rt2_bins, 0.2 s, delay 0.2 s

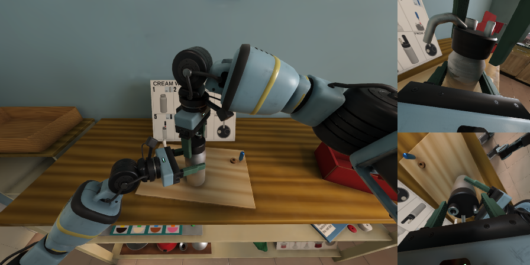R 492 11 192, -1 1 -100, -90 43 1, 79. L 494 8 127, 41 -90 -14, -91 -42 0, 68. Base. Head 0 38. Camera 201 0 462, 79 0 -62, 0 -100 0

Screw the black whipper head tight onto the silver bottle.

0 127 128 128 128 128 129 125 128 128 128 128 128 128 111 128 128 128 128 128
